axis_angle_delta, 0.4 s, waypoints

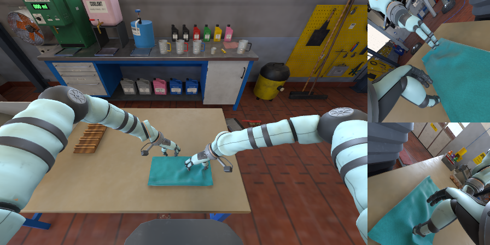R 369 -59 911, 0 0 -100, 0 100 0, 60, tips 13 2 105, 17 75 105, 3 76 105. L 454 65 885, 0 0 -100, -5 100 0, 31, tips 12 -18 105, 18 -61 105, 3 -61 106. Base. Head 0 45. Camera 87 0 1503, 69 0 -72, 0 -100 0

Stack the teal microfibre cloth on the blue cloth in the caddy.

right position: -2.1 3.2 -0.6; rotation: -0.07 0.69 -0.72 0.6; gripper: 3.6; thumb: 0.0 1.2 -0.1; index: 0.0 -0.9 0.0; middle: 0.0 -0.7 -0.1
left position: 0.0 -2.6 -0.3; rotation: 0.00 0.10 0.99 1.1; gripper: 3.9; thumb: 0.0 0.3 0.0; index: 0.0 -0.4 0.0; middle: 0.0 -0.3 0.0
base: 0.0 0.0 0.0
